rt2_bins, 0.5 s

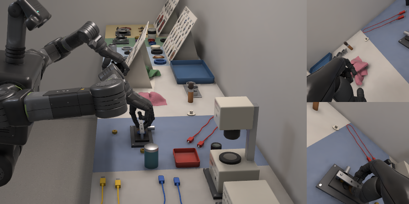R 487 4 53, 0 0 -100, 100 -2 0, 11, tips 15 33 124, 24 59 125, 6 59 126, -10 40 63, -21 39 58. L 399 302 138, 0 0 -100, -100 0 0, 22, tips 17 -21 107, 17 -72 107, 6 -43 75, -10 -40 66, -22 -39 60. Base. Camera 381 -1491 733, 9 93 -37, 99 -10 0

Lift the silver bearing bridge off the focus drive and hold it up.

0 129 128 132 128 128 128 255 128 128 128 128 128 128 128 127 127 128 128 124 128 129 125 128 128 128 128 128 128 196 128 128 128 128 128 128 128 128 128 128 128 128 128 128 128 128 128 128
